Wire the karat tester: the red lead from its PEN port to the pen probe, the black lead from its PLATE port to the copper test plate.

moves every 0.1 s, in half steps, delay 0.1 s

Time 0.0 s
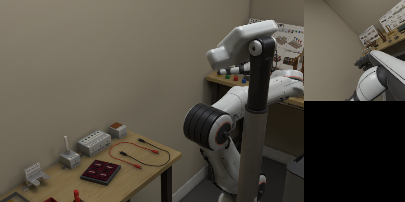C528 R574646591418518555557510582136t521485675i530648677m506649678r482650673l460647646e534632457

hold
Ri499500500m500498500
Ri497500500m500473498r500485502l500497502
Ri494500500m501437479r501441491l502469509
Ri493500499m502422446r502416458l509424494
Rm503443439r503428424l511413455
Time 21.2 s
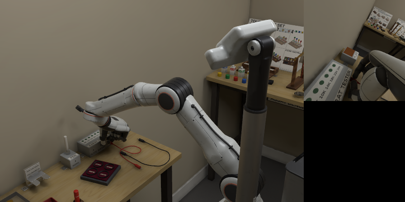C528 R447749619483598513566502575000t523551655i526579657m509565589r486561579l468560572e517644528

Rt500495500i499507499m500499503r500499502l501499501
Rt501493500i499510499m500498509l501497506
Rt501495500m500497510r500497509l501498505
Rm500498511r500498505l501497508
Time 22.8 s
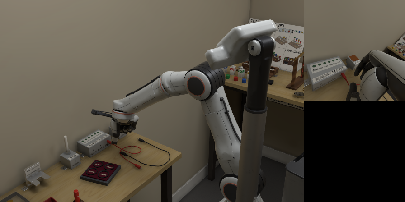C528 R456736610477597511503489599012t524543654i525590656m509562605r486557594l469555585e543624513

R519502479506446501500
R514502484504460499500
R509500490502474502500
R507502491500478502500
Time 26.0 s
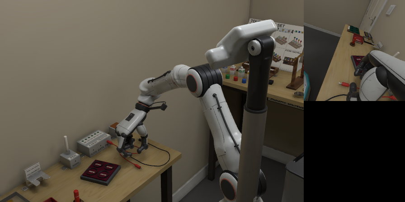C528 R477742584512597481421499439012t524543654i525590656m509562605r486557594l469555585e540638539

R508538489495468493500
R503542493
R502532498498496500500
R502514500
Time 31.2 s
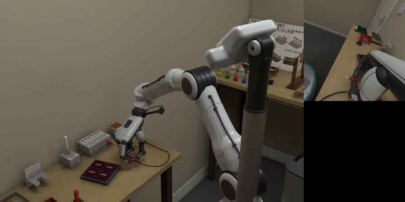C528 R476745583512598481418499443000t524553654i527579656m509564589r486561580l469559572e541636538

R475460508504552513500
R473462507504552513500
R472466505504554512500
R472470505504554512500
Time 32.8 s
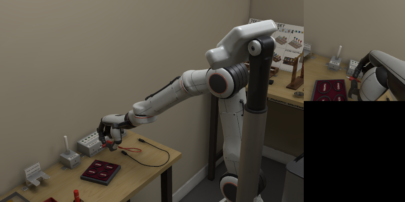C528 R445730585468595504450480584000t524553654i527579656m509564589r486561580l469559572e552620503

R466498489496554503500
R467502487494552501500
R469508485492554501500
R469510483492554499500
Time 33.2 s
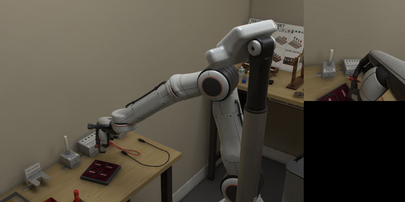C528 R438730583469594512489484598000t524553654i527579656m509564589r486561580l469559572e543622503

R468514481492552499500
R470518481490552500500
R472524480490554500500
R472528480489554498500
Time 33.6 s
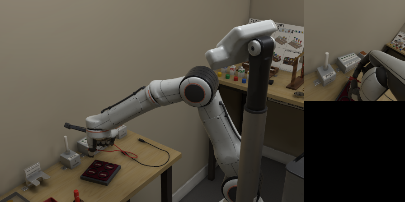C528 R432733580474595517530491595000t524553654i527579656m509564589r486561580l469559572e527629505

R472532480489552498500
R472536480490550500500
R472542488492544501500
R471548495492534501500
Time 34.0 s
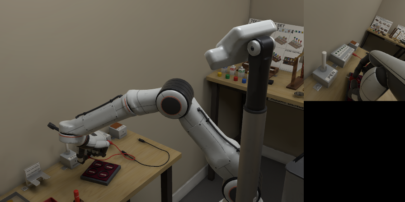C528 R427740575481596519564498577000t524553654i527579656m509564589r486561580l469559572e510641508

R475544506496518499500
R482534513498506500500
R491518510
hold
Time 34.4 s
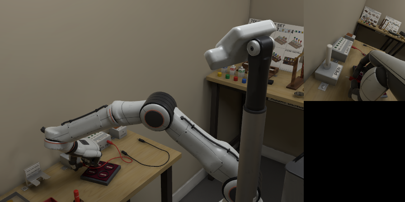C528 R422749577484597518573499568000t524553654i527579656m509564589r486561580l469559572e503650511

hold
hold
R497498507
R492498513498500498500
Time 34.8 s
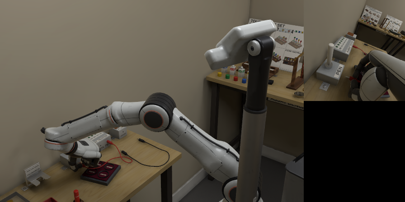C528 R421749577483597518573500569000t524553654i527579656m509564589r486561580l469559572e503650511

R492498511
R493498507
R497498505
R497498507
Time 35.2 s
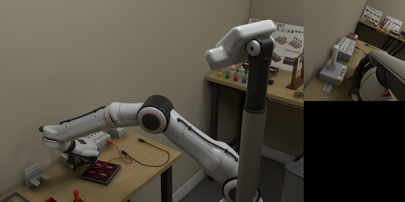C528 R419750579484597517573500568000t524553654i527579656m509564589r486561580l469559572e501653512

R499498504
R499498504
hold
R498498502
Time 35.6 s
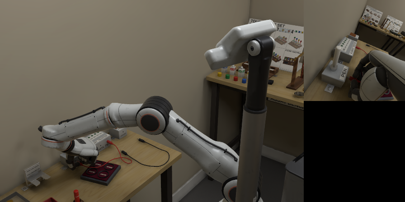C528 R418750580484597517573500568000t524553654i527579656m509564589r486561580l469559572e500654513

hold
R500498502
hold
hold
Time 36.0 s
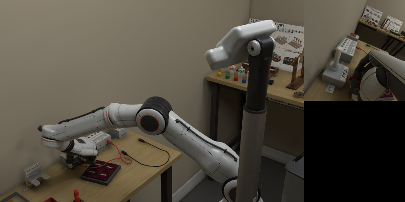C528 R418750580484597517573500568000t524553654i527579656m509564589r486561580l469559572e500654513

hold
R498496502
R495496507500498500500
R493498509
R491496510
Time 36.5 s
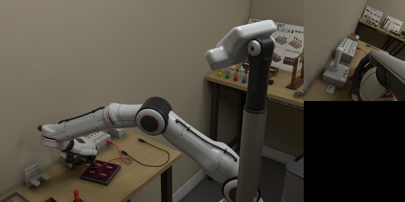C528 R417749581484597517573500569000t524553654i527579656m509564589r486561580l469559572e500655513

R491496508502498500500
R489496510
R489496510
R488496512
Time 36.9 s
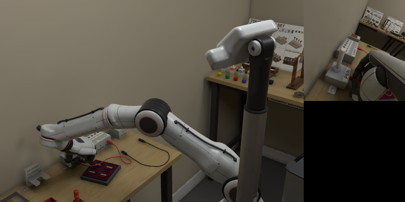C528 R416749582484597517572499569000t523554654i527579656m509564589r486561580l469559572e499657514

hold
R493496507
hold
hold
R498496502
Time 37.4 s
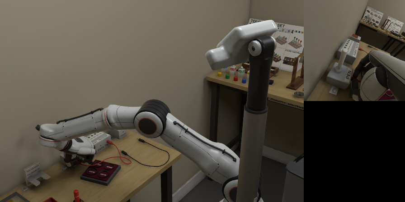C528 R416750582484597518572499569000t522554654i527579656m509564589r486561580l469559572e498657514

R504496497
R506496497
R507496495
hold
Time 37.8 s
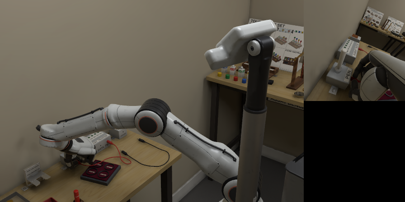C528 R416749582484597518572499569000t523554654i527579656m509564589r486561580l469559572e499656513

hold
R504498497t503515492i502485492
R502496500t501505498i501495498
Rt500499500i499500500
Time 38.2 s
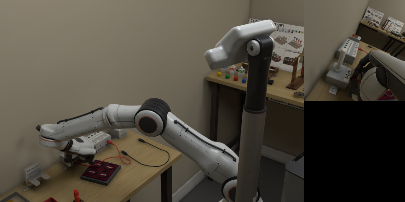C528 R416749582484597517572499569000t524553654i528579656m509564589r486561580l469559572e499656513

R502496500i499501500
Rt500498499i499502499
Rt500498499i500502499
Rt500494500i499506499m500499502r500499502l500499502
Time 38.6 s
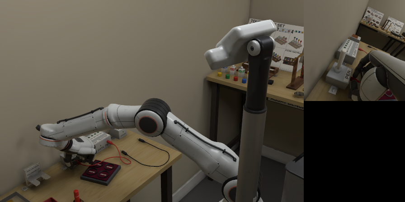C528 R416749582484597517572499569001t523551654i527582656m509564589r486561580l469559572e499656513

Rt500493500i498509500m500499508r500498506l500499504
Rt501494501i498507501m500497511r500498505l500498504
Rm500498510r500498509l501498508
R504494499m499500508l501498506
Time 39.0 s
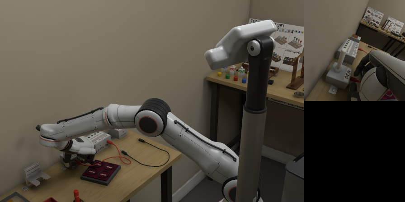C528 R416749582484597517572499570010t524544655i525590657m509561600r486558586l469557578e499656513

R508478497r500499507l500500504
R517460495498500502500r500500503l501500502
R539448504498502500500m500500502r500500503l501500502
R564448518
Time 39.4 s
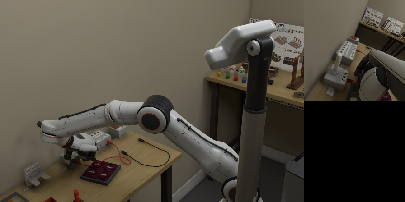C528 R420742582484597517572500569011t524543655i525590657m509562604r486557593l470556583e503650513

R585458539l500499502
R600470554498500498500
R608484567
R605494572500500498500
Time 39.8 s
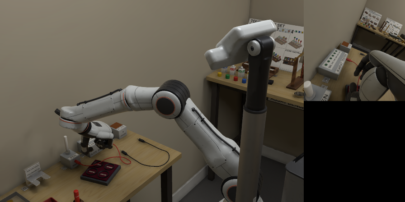C528 R440736593484597516572501569011t524543655i525590657m509561605r486557594l469555585e517638515

R602502576
R598506579502498500500l501500500
R598512579
R599514581502498502500
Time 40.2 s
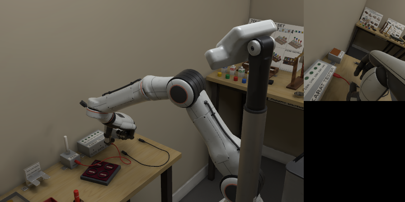C528 R461738611484597516571500571011t524543655i525590657m509561605r486557594l470555585e528633519

R597514581
R594518578504498501500
R578528564505498503500
R558540547
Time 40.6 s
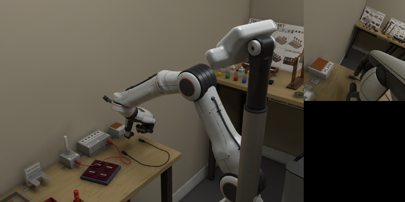C528 R480743628481597516569501572011t524543655i525590657m509561605r486557594l470555585e535631525

R530544523
R511540506
R502524500
hold
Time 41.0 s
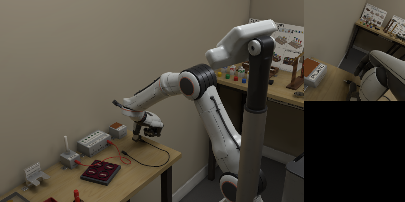C528 R484751631481597517569501572011t524543655i525590657m509561605r486557594l470555585e535633528

hold
hold
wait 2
R500500498500496500500
R498504498502492500500
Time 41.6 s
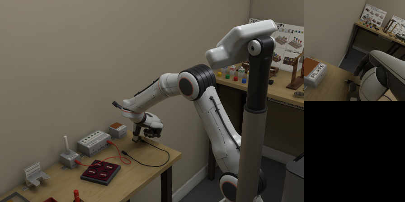C528 R484751631481597517569501572011t524543655i525590657m509561605r486557594l470555585e534633528

R498506498502488502500
R497508496500488502500
R499508496500490500500
R502510498
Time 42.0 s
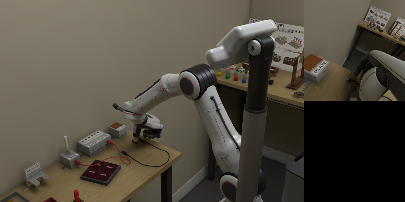C528 R483752631479597516563500578011t524543655i525590657m509561605r486557594l470555585e535633528

R502510500
R502510500
R502510500
R502510498
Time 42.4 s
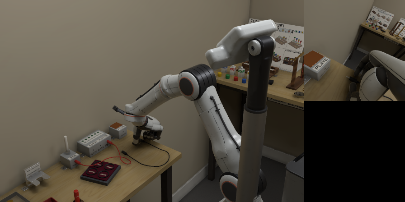C528 R483755631480597516562500578011t524543655i525590657m509561605r486557594l470555585e534634529

R502510498
R502498500
hold
hold
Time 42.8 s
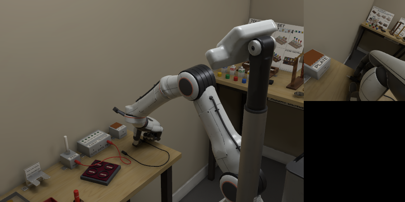C528 R483756631480597516562500578011t524543655i525590657m509561605r486557594l470555585e534634529

R502498498
hold
Ri500499500
Rt500503500i500496500
R502500498t500505500i500495500
Ri500495500
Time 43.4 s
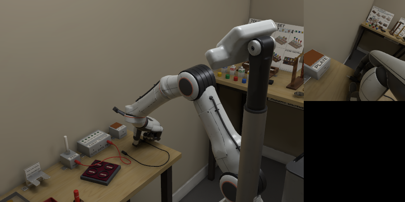C528 R483756631480597516562500578009t524545655i525589657m509561605r486557594l470555585e534634529

Rt500503500i501495500
R502500500t500502500i501495500
Rt500502500i501495500
Rt500503500i500495500
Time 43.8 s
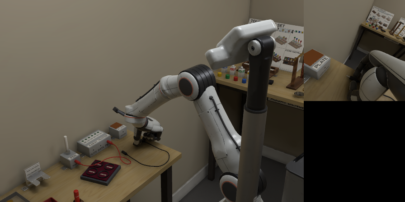C528 R483756631480597516562500578002t525549655i526583657m509561605r486557594l470555585e534634529

R502502500t500503500i500495500
Rt500499500i500499500
Rt501507497i502492496m500500498r500500497l500501498
R502500498t502515492i503486491m500499495r500500496l501500496
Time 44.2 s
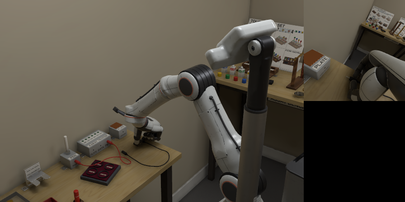C528 R483756631480597516562500578000t525550655i526580657m509561605r486557594l470555585e534634529

Rt502520490i503481488r500500496l501501496
Ri503482489m500500495r500500496l501501496
Rt502518492i502483491m500500495r500500496l501501496
R500500500t502513494i501487494r500500496
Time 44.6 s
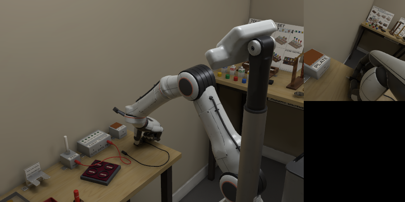C528 R483756631480597516562500578000t524552654i527578655m509561599r486557589l470557580e534634529

Rt502509496i502492496m500500496r500501496l500501497
Ri502491496m500500496r500501496l500501497
Rt502512495i501488494m500500496r499501496l500501497
R502496498t503515493i502486492m500501496r499501496l500501497
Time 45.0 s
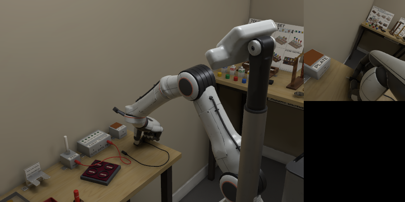C528 R483756631480597516562500578000t524552654i527578656m509561594r486558584l470558575e534634529

R502482500t503517492i502484491
R500464500t502516492i501485491m500502498r500502497l500501498
R498442500502502502500t502512494i500489494m500501497l500501498
R490436500502506502500t502509496i500492496m500502497r500502498
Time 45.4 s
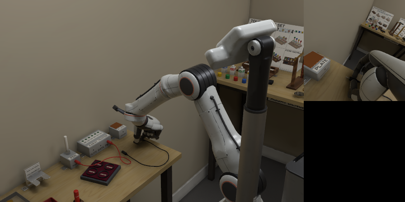C528 R483751631480596517562500578000t524552654i526578656m509563590r486559580l469559573e536632527

R466442504500514500500r499502499
R446464507498522498500m500501500
R447508509498518498500t502512494i502489494l500500501
R458538513498512498500t502514493i503487492m500500501
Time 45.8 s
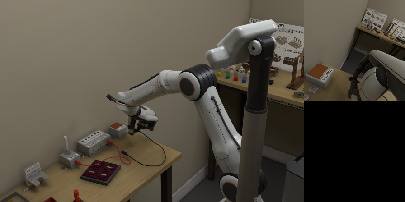C528 R475741632481596519571500570000t525552654i526578657m509564588r485561579l469560571e530635528

R474544514t502516492i503485491
R484528513t503518491i504483490
R493510505t503520490i503482489
Rt503518491i503484490l501500500
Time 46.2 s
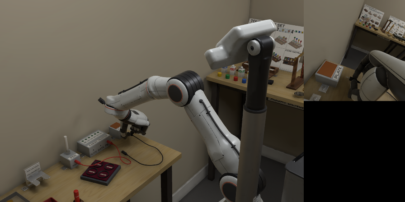C528 R469749635483597518574500568000t524552654i526578656m509564588r485561579l468560572e525641533

Rt503513493i503488493m500500499r500501499l501500499
Rt502509495i499491495r500501498
Rr500501499
Rt502509496i499492496
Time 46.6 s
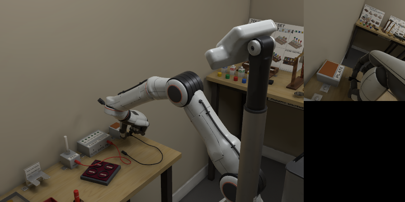C528 R469749634483597519573500568000t525552654i528578656m509564588r485562578l469560571e525641532

Rm500500501l500500501
R502500500
R497498505498496498500
R493498509497492496500
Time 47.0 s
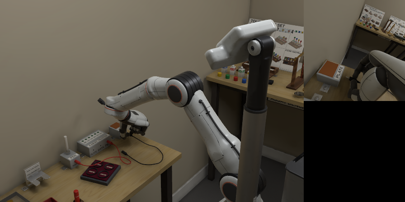C528 R469749635483597518573500568000t525552654i527578656m509564588r485562579l468560572e525641533

R493498507
R495498505
R495498505r500499500l501500500
R495498505
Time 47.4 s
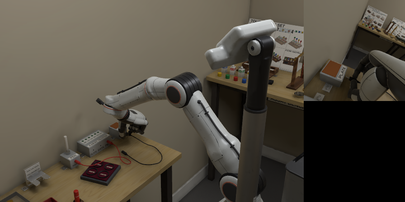C528 R467749636484597517571500570000t525552654i527578656m509564588r485562579l468560572e524643534

R496498503
R498498502
R498498502
R498498502
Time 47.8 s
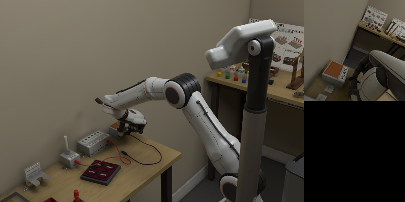C528 R466749637484597517571500570000t525552654i527578657m509564588r486561579l468560572e523644534

hold
Rt503510495i501491495
Rt503512494i501489494
Rt503515493i502487493
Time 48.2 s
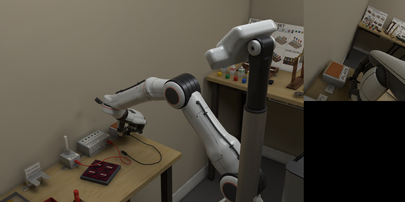C528 R466749637484597517571500570000t525552654i526578656m509564588r486561579l468560572e523644534

Rt503517491i503485491
Rt504520490i504483490
R499498504500502500500t504520489i504482488
R495496507500504500500t504521489i504481489
